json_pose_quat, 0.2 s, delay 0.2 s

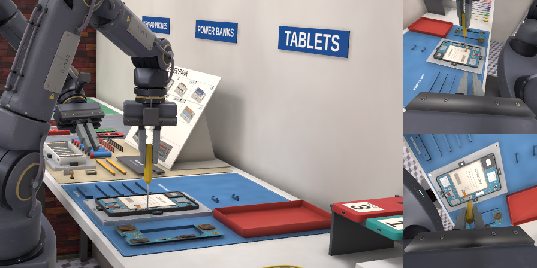R 387 -20 984, -1 -1 -100, 96 -26 0, 15. L 316 187 973, 15 -77 -63, -98 -18 -1, 9. Base. Camera -86 -1355 1301, 40 90 -18, 92 -40 4
{"right": {"position": [0.387, -0.020, 0.984], "rotation": [0.003, 0.795, 0.606, -0.006], "gripper": 0.015}, "left": {"position": [0.316, 0.187, 0.973], "rotation": [0.274, 0.692, -0.578, 0.335], "gripper": 0.009}, "base": [0.000, 0.000, 0.000]}

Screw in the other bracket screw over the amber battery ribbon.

{"right": {"position": [0.387, -0.020, 0.986], "rotation": [0.003, 0.431, 0.902, -0.003], "gripper": 0.000}, "left": {"position": [0.315, 0.187, 0.973], "gripper": 0.010}}
